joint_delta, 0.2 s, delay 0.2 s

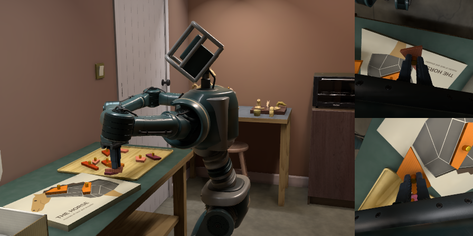R joints 95 2 -96 87 95 -85 123, 409 74 109, 1 0 -100, 62 78 0, 12. L joints 123 73 -113 137 -78 89 -120, 301 262 162, -1 0 -100, 5 100 0, 12. Torso joints 423. Base. Camera -397 1504 616, 34 -92 -20, -94 -34 -2

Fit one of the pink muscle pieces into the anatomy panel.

R500502500501500500499488 L500497500499501499502488 B499544501
